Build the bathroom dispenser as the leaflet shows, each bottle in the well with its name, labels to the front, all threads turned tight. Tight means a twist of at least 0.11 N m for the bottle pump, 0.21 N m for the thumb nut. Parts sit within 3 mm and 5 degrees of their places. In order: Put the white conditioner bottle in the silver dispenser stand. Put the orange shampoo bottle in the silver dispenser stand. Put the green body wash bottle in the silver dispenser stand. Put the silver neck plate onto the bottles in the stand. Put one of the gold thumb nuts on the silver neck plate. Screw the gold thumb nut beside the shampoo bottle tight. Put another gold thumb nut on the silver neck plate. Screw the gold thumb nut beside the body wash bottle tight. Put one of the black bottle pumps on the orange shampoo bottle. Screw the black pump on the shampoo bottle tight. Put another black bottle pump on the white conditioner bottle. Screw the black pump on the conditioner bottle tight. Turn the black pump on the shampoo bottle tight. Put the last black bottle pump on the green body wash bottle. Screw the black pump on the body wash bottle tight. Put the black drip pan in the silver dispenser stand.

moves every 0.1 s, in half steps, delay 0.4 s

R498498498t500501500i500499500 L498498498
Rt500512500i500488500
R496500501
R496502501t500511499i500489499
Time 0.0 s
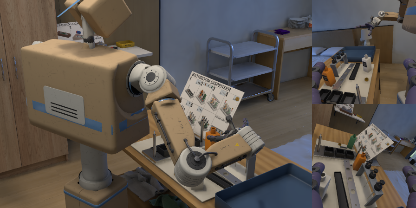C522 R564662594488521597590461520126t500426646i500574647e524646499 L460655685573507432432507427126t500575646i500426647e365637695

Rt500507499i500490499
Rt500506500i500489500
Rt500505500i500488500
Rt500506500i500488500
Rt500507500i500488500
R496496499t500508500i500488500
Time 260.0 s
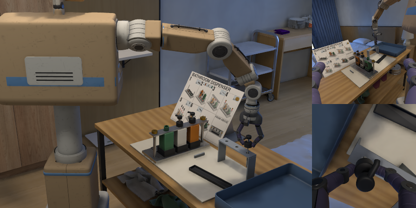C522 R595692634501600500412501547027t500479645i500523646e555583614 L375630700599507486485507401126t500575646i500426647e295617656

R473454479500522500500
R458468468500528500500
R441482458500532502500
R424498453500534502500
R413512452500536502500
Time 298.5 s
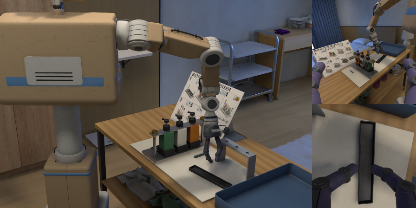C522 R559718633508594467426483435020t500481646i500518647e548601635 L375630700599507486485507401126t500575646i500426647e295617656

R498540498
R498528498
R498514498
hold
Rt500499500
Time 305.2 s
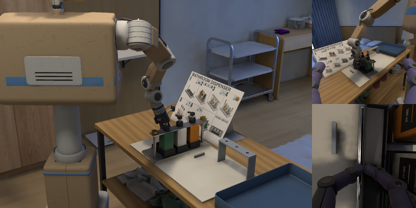C522 R514726704533594503553484417000t500492646i500506646e504616673 L374630700599507486485507401126t500575646i500426647e295617656

R501508496
R501506496
hold
R501496496t500517491i500474484
hold
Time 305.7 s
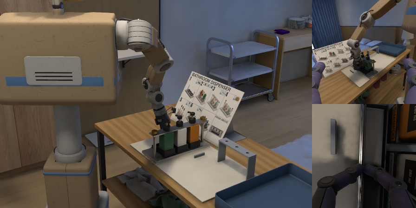C522 R514729705531595501553483417000t500492646i500506646e501618672 L374630700599507486485507401126t500575646i500426647e295617656

Rt500518491i500473484
hold
hold
hold
Rt500511495i500483491
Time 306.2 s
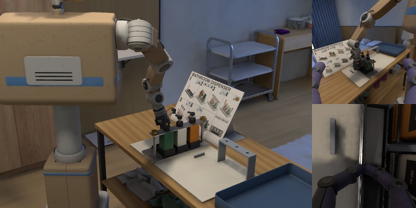C522 R514729705531595501553483417000t500493645i500506646e501619672 L374630700599507486485507401126t500575646i500426647e295617656

Rt500502499i500497499
Rt500498500i500502500
Rt500496500i500503500
Rt500495500i500504499
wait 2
Rt500499500i500502501
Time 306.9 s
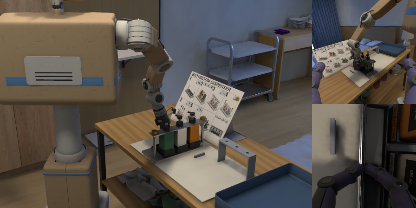C522 R514729704531595501553483417001t500491645i500509646e501618672 L374630700599507486485507401126t500575646i500426647e295617656

Rt500499500i500502501
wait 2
R497476503502498498500t500490500i500510500
R492452510505498497500t500483500i500517500
R487432517508498492500
R484422522512500489500t500491500
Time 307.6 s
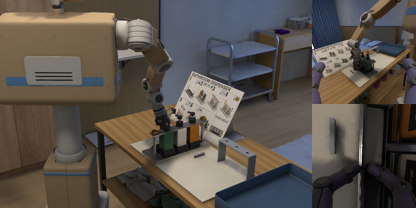C522 R514729704531595501553483417011t500486646i500513646e501619672 L374630700599507486485507401126t500575646i500426647e295617656

R479414525517500484500
R476412528518498482500
R476420528518498482500
R479434525517498484500
R486450520513498487500
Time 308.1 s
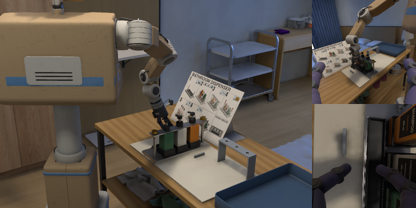C522 R511715709537593508553486417044t500469646i500529646e507607676 L374630700599507486485507401126t500575646i500426647e295617656

R490464512510498490500
R495480505
hold
hold
hold
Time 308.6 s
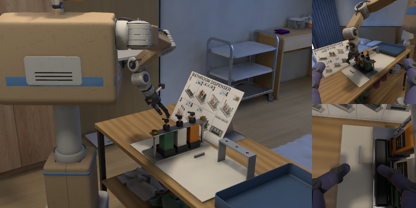C522 R506698716548585523554491416045t500469646i500530646e503601680 L374630700599507486485507401126t500575646i500426647e295617656

hold
hold
hold
hold
hold
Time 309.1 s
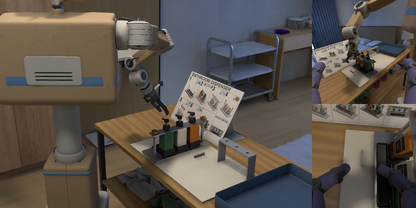C522 R505697717550583523554491416045t500469646i500530646e502601680 L374630700599507486485507401126t500575646i500426647e295617656

hold
hold
hold
hold
hold
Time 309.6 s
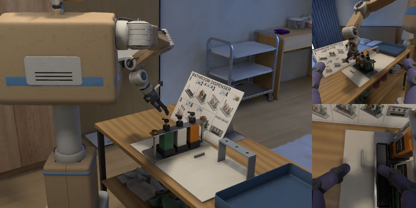C522 R505697717550583523554491416045t500469646i500530646e502601680 L374630700599507486485507401126t500575646i500426647e295617656

done
